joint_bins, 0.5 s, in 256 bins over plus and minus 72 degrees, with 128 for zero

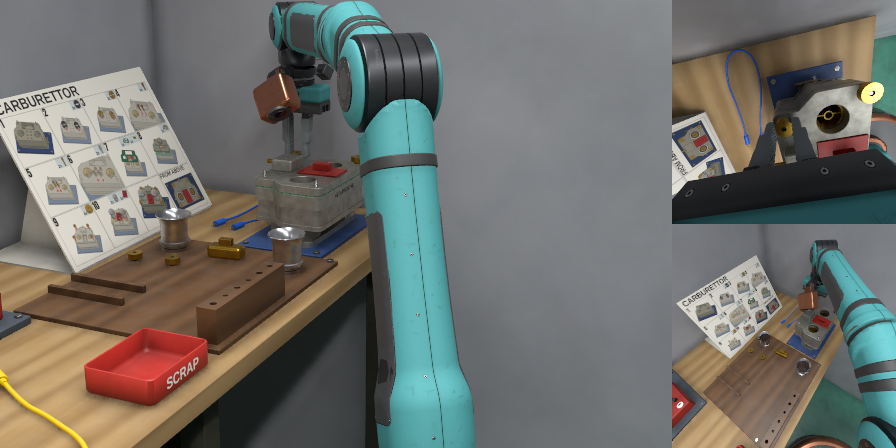R joints 19 16 77 0 86 -143, 782 -251 127, 0 0 -100, -83 -56 0, 22. Camera -736 672 539, 80 -53 -30, -55 -83 0

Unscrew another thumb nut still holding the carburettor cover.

128 128 128 128 128 146 86
